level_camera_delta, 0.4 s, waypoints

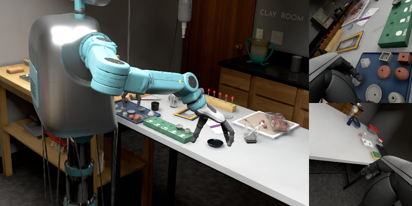R 215 607 1282, 0 100 1, 100 0 -2, 96, tips 15 -12 123, 21 106 124, 4 106 125. L -85 775 2024, 0 100 0, -99 0 -16, 32, tips 15 -15 125, 15 -79 125, 7 -44 74. Base. Camera 829, 1 35 94, 100 -4 0

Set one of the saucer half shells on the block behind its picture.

R500500500 L500530500500500500501t500500500i500499500m499500500 B500500500
